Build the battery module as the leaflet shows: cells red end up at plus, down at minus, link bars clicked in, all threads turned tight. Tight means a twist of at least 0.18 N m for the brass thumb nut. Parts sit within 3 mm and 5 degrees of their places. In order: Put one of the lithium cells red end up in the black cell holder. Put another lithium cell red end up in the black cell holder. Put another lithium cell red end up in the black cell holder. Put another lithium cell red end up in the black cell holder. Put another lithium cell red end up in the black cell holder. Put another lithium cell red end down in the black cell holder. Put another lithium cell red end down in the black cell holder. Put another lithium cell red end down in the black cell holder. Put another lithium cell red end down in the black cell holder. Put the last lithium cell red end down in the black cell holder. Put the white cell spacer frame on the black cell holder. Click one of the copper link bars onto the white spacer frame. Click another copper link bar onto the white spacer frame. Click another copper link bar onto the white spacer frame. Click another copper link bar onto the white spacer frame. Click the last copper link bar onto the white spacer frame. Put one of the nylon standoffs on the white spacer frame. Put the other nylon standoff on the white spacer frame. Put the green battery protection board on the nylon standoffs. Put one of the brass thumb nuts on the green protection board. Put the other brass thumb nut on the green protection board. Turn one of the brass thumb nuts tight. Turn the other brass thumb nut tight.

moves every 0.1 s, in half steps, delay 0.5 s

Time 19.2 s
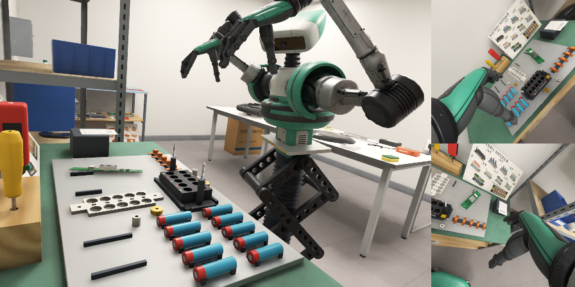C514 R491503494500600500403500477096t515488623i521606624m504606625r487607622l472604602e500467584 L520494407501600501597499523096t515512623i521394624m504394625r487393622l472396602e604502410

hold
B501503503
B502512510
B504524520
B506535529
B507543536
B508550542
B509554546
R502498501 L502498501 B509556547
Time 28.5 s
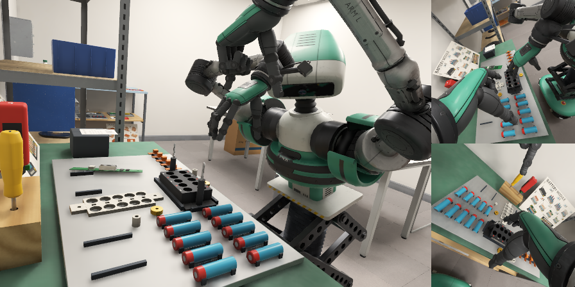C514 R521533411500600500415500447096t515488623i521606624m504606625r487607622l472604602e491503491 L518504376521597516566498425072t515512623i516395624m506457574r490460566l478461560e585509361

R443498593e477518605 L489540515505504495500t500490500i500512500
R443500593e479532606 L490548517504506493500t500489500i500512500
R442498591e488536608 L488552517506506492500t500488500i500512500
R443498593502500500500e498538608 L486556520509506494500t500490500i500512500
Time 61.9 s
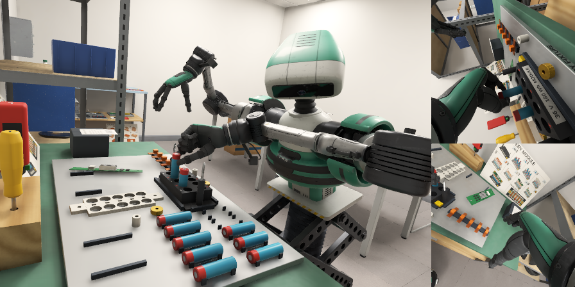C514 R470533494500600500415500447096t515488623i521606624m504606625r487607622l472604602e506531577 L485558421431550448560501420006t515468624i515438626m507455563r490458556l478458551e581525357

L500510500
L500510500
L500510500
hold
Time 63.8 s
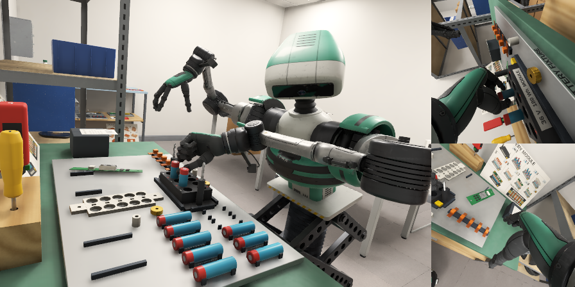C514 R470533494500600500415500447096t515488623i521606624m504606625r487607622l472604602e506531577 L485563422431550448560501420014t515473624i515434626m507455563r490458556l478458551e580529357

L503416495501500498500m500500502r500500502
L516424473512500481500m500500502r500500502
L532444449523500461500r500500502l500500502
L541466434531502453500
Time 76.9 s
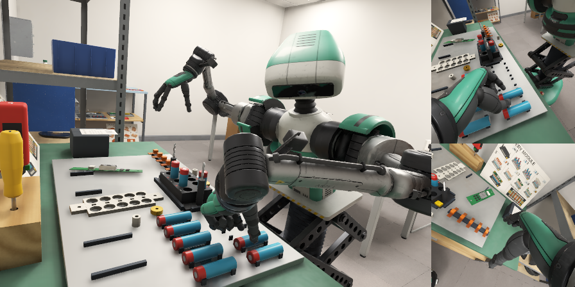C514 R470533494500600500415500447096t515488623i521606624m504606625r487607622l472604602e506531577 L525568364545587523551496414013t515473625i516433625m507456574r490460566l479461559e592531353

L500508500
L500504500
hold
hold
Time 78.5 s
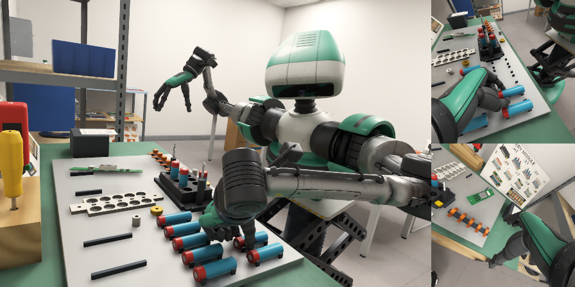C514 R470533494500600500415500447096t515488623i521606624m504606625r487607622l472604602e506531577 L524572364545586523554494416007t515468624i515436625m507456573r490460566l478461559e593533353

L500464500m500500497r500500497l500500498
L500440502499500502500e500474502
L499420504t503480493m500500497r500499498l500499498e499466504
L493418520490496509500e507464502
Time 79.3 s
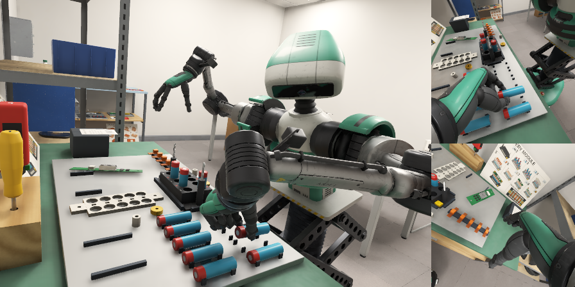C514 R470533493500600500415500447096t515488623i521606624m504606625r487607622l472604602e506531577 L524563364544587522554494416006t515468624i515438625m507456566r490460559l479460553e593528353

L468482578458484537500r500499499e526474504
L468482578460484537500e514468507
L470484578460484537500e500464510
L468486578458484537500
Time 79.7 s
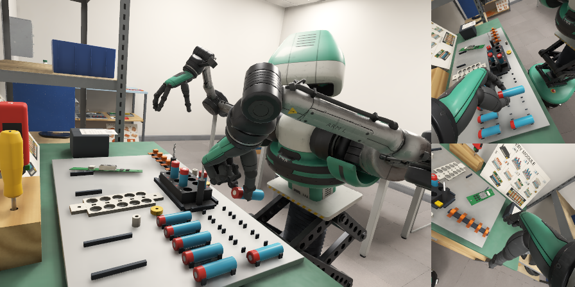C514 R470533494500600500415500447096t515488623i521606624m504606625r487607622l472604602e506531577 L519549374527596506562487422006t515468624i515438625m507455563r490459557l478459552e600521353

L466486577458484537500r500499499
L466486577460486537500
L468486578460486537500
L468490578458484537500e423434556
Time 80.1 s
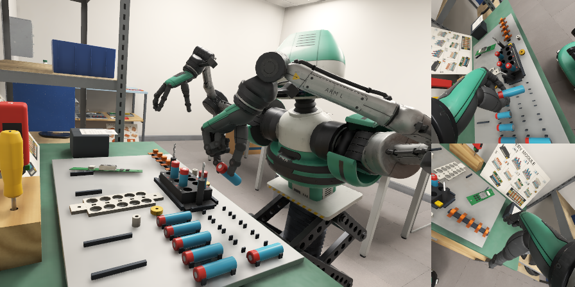C514 R470533494500600500415500447096t515488623i521606624m504606625r487607622l472604602e506531577 L511546390501597476574483435006t515468624i515438625m507455563r490458557l478458551e602515355

L466498577458484539500e411434574
L469516564465488533500
L480542542476492520500
L490554519488496511500
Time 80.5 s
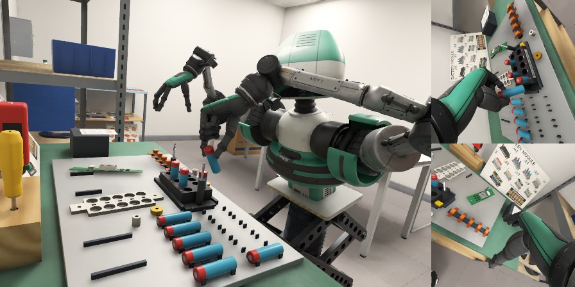C514 R470533494500600500415500447096t515488623i521606624m504606625r487607622l472604602e506531577 L503543405480582446585487449006t515468624i515438625m507455563r490457556l478458551e592504361

L497550505
L502536500
L502522500e495502503
L500510502
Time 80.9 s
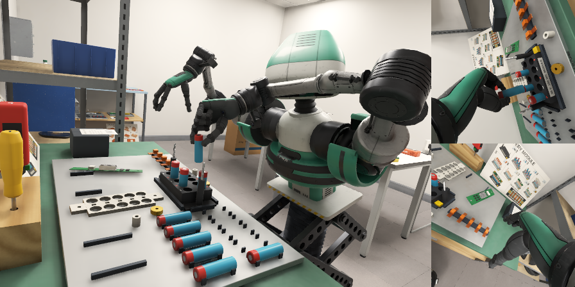C514 R470533494500600500415500447096t515488623i521606624m504606625r487607622l472604602e506531577 L496544419469556424592497460006t515468624i515438625m507455563r490457556l478458551e574494375

hold
L500500500
hold
hold
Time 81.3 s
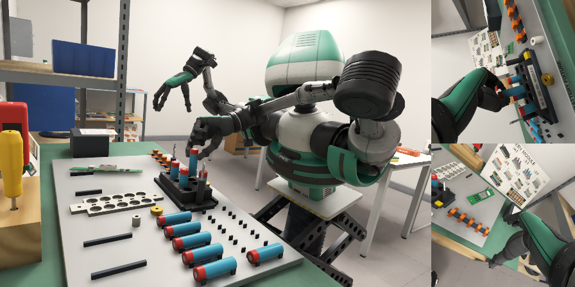C514 R470533493500600500415500447096t515488623i521606624m504606625r487607622l472604602e506531577 L496553420468553422592499461006t515468624i515438625m507455563r490457556l478458551e570497377

hold
L502498500499498502500
L504500499497498505500
L504502499497500505500
L502502500
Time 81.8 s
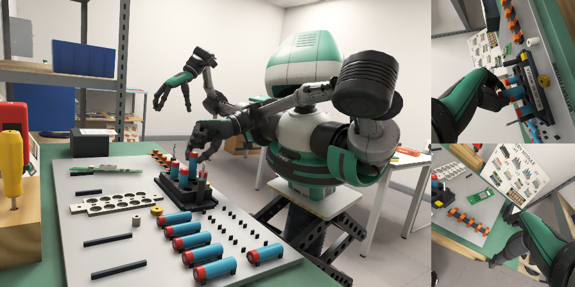C514 R470533494500600500415500447096t515488623i521606624m504606625r487607622l472604602e506531577 L496554420468553422592498461006t515468624i515438625m507455563r490457556l478458551e569496377

L502506500498500500500
L502510500
L500510500
L500510500
L500510500
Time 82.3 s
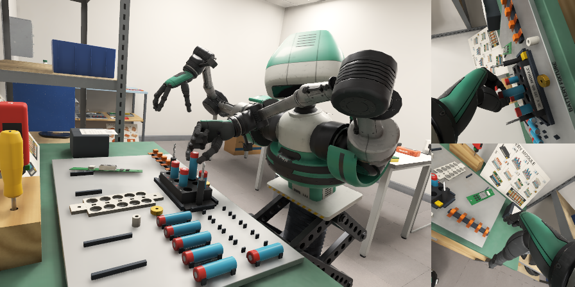C514 R470533494500600500415500447096t515488623i521606624m504606625r487607622l472604602e506531577 L496554420466551421592501461006t515468624i515438625m507455563r490457556l478458551e569496377

L500510500
L500510500
L500510500
L502510501
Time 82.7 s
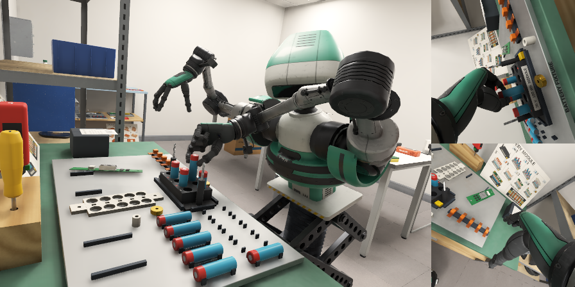C514 R470533494500600500415500447096t515488623i521606624m504606625r487607622l472604602e506531577 L496556420467550420592500461006t515468624i515438625m507455563r490457556l478458551e568497378

L502510501
L500510500
L500510500
L500508500
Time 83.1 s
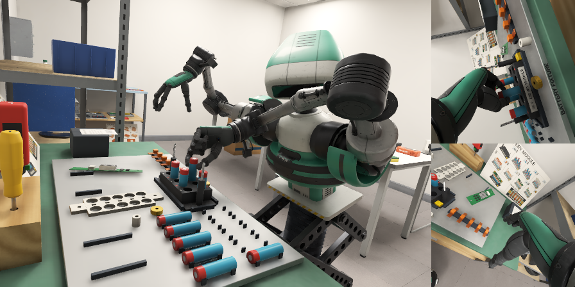C514 R470533494500600500415500447096t515488623i521606624m504606625r487607622l472604602e506531577 L496559420467550420592500461006t515468624i515438625m507455563r490457556l478458551e567498378

hold
hold
hold
Lt501490497i502509497
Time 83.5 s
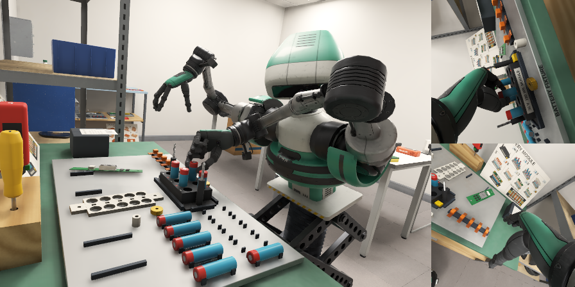C514 R470533494500600500415500447096t515488623i521606624m504606625r487607622l472604602e506531577 L496561420467550420592500461006t515468624i515438625m507455563r490457556l478458551e565499378

Lt500499500i500501500
Lt500501500i500499500
Lt500502500i500499500
Lt500502500i500498500
Lt500502500
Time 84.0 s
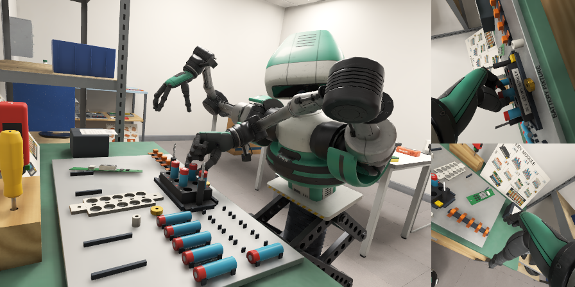C514 R470533494500600500415500447096t515488623i521606624m504606625r487607622l472604602e506531577 L496562420467550420592500461007t515468624i515437625m507455563r490457556l478458551e565500378

hold
Lt500502500m500501504r500502502l500501502
L500488500m500502507r500502506l500501503
L500468500m499501508r500500505l501503504
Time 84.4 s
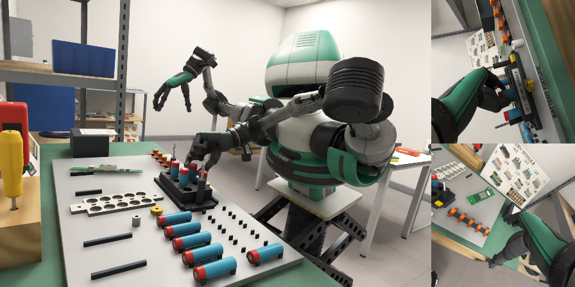C514 R470533494500600500415500447096t515488623i521606624m504606625r487607622l472604602e506531577 L496562420467550420592500461010t515470625i515435625m507455563r490457556l478458551e565500378

L500442500m499500504r500501503l501501505e526474498
L500420500m499499504r500500502l500500503e536466497
L509414487507502494500m500500502r500500502l500500503e558478475
L521422462519508485500m500500502r500500502e587502443
L531448436531514474500m500500502r500500502e607530424
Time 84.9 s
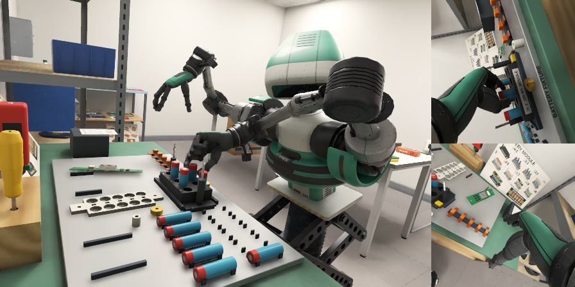C514 R470533494501600500415500447096t515488623i521606624m504606625r487607622l472604602e506531577 L496560420467550420592500461012t515472625i515434625m507457568r490459560l478460554e566499378

L539484418539516467500m500500502r500500502l500500501e614556420
L542512411545518464500r500500502e605574432
L540518412544518462500
L540520412544518462500
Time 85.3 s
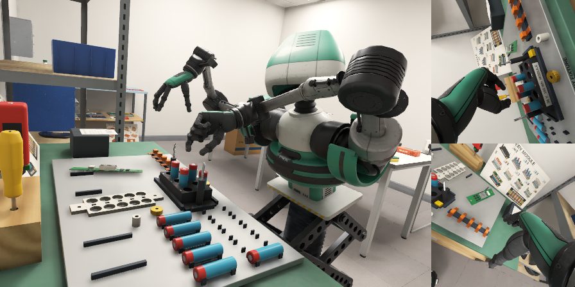C514 R470533494501600500415500447096t515488623i521606624m504606625r487607622l472604602e506531577 L497544418467555423592498460012t515473625i515434625m506457572r490459563l478461558e579495372

L542522411544520462500
L542522411544520462500
L540522414544520462500
L538524414544520462500e495524495
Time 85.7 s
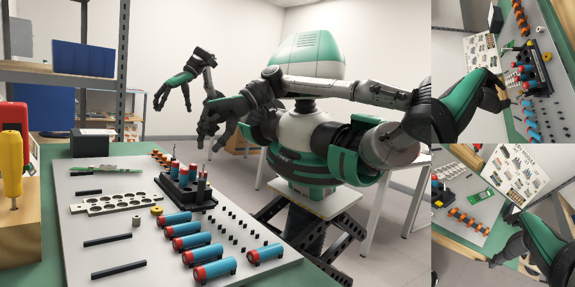C514 R470533493500600500415500447096t515488623i521606624m504606625r487607622l472604602e506531577 L506543402476582447584491447012t515473625i515434625m506457574r490459565l478461559e602509357

L538526412544520460500e478516495
L538528414542520461500e462516497
L538530414542520461500e444512500
L534536423538518464500
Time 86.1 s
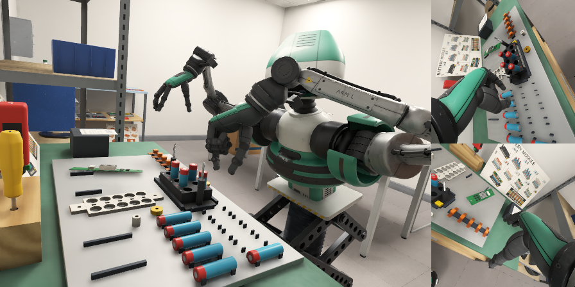C514 R470533494500600500415500447096t515488623i521606624m504606625r487607622l472604602e506531577 L515548384496598480573489432012t515473625i515434625m506457574r490459565l478461559e610520353

L527546442530514472500
L518556465517510479500
L507552486
L502538500
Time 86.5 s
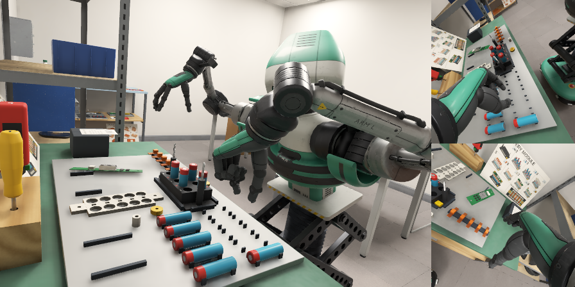C514 R470533494500600500415500447096t515488623i521606624m504606625r487607622l472604602e506531577 L524553366523597512560496420012t515473625i515434625m506457574r490459565l478461559e603524352

L500522502
L500508502
L500502500
L500500500500500500500
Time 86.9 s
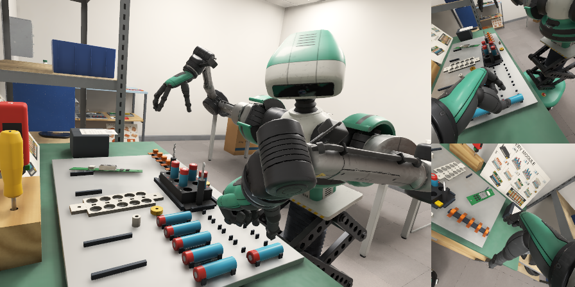C514 R470533493500600500415500447096t515488623i521606624m504606625r487607622l472604602e506531577 L530563355541587528552502415012t515473625i515434625m506457574r490459565l478461559e595529353

hold
hold
L500508502500500498500
L500516502497500497500
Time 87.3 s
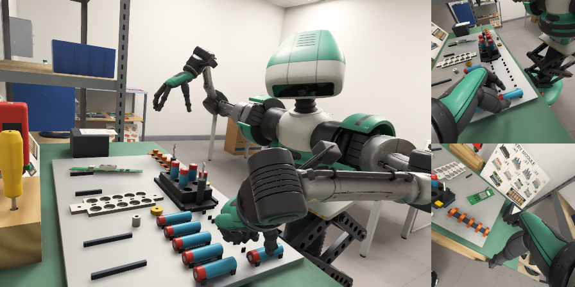C514 R470533494500600500415500447096t515488623i521606624m504606625r487607622l472604602e506531577 L530567355542587527552501415012t515473625i515434625m506457574r490459565l478461559e596530353

L500520500
L500518500
L500514500
L500508500
L500504500
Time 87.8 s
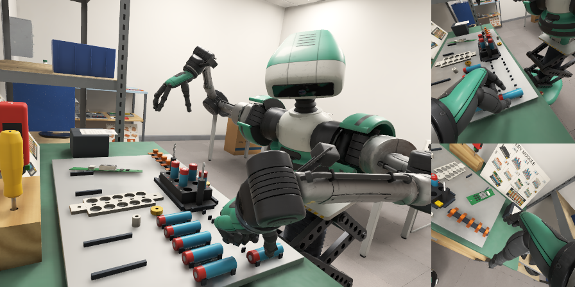C514 R470533494500600500415500447096t515488623i521606624m504606625r487607622l472604602e506531577 L530569355543586526552500415012t515473625i515434625m506457574r490459565l478461559e595531353

hold
hold
hold
Lt500494500i500505500
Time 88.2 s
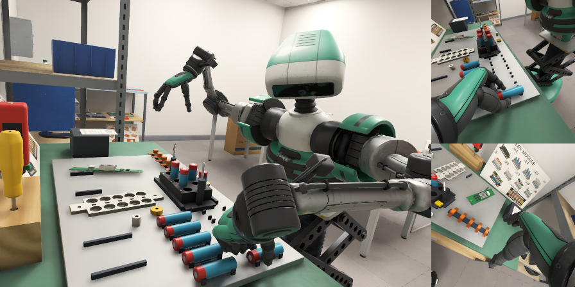C514 R470533494500600500415500447096t515488623i521606624m504606625r487607622l472604602e506531577 L530572355543586526552500415012t515473625i515434625m506457574r490459565l478461559e595532352

hold
Lt500494500i500505500
Lt500496499i500504499
Lt501489496i502511496m500500498r500500499l501500499
Lt502482494i503518494m500500497r500500497l501500497
L500498500500498500500t502480493i503520493m500500497
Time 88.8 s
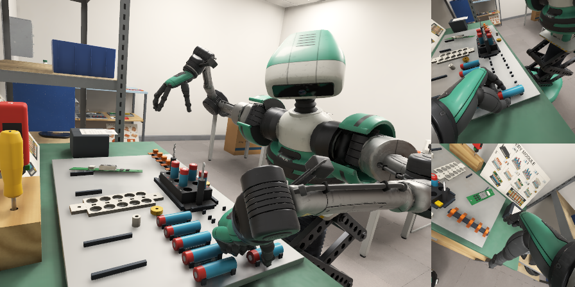C514 R470533494500600500415500447096t515488623i521606624m504606625r487607622l472604602e506531577 L530572355543586526552500415008t515470625i515436626m506457574r490459565l478461559e595532352

L500494500t502480493m500500497r500500497
L502482500m500500497r500500497l501499498
L502462500m500500497l501499498e498482500
L500440502m500500497r500500497l500499498e499474502
L497420505499500502500e495470503
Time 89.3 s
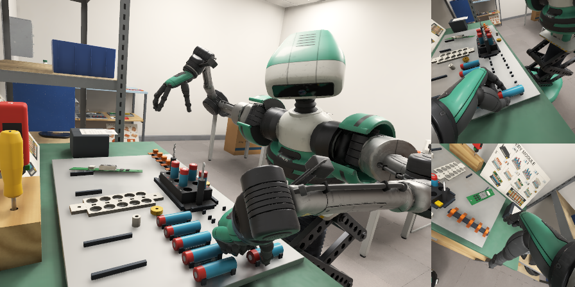C514 R470533494500600500415500447096t515488623i521606624m504606625r487607622l472604602e506531577 L530573355543586526552500415006t515468624i516438625m506457572r490459564l479461557e595532352

L488418526492498510500m500500497r500499497l500500498e516470504
L474428560479494524500e535472499
L464448585469492534500m500500497l500499498e547474499
L455466600465492542500m500499498r499499498
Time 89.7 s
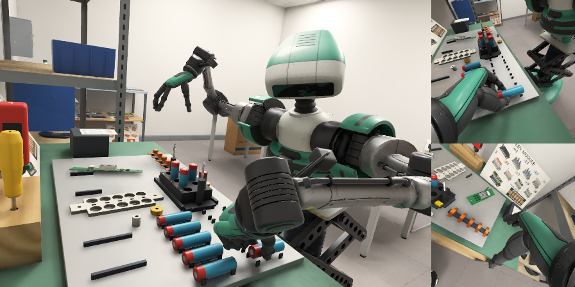C514 R470533493500600500415500447096t515488623i521606624m504606625r487607622l472604602e506531577 L530567355543586526553500415006t515468624i515438625m506456568r490459561l479460555e595529353

L452476605464492544500
L453482607464492546500
L453482607464492546500e512478505
L451484607462492547500e494466510
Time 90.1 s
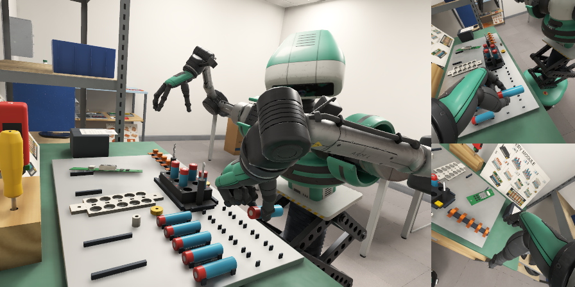C514 R470533494501600500415500447096t515488623i521606624m504606625r487607622l472604602e506531577 L525551364531593517555497417006t515468624i515438625m506456565r491459558l479460553e601522353

L451486607462494547500e480464511
L451484607464494546500e463456517
L451488607464492546500e447446526
L450488605464492546500e431438538
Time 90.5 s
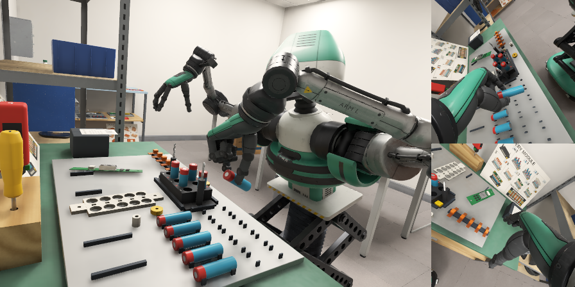C514 R470533494501600500415500447096t515488623i521606624m504606625r487607622l472604602e506531577 L514547385499600491561494421006t515468624i515438625m506455563r490458556l478459552e606518353

L450490603464494544500e414436552
L451498601465494542500e399444567
L461516582472496536500e408464562
L476542551484498525500e430492542
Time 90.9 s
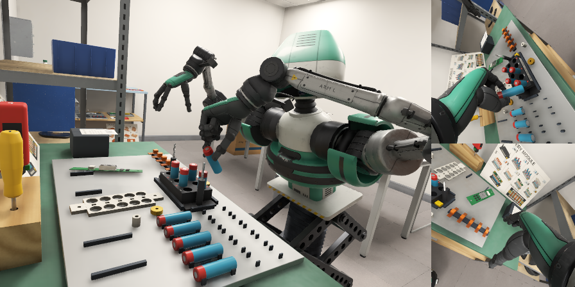C514 R470533494500600500415500447096t515488623i521606624m504606625r487607622l472604602e506531577 L503544407468587463568494427006t515468624i515438625m506455563r490458556l478459552e598508357

L489556523493500512500
L498552507
L500538500
L500522500
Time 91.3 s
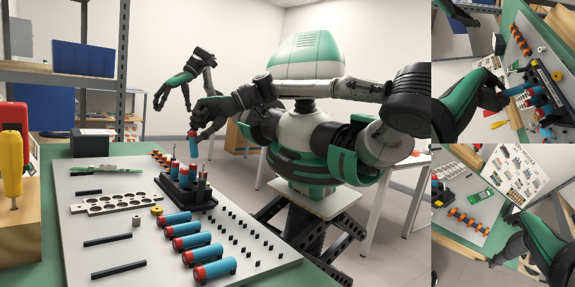C514 R470533494500600500415500447096t515488623i521606624m504606625r487607622l472604602e506531577 L492542427447561441573497431006t515468624i515438625m506455563r490458556l478459552e579497370

L500510502
hold
hold
hold
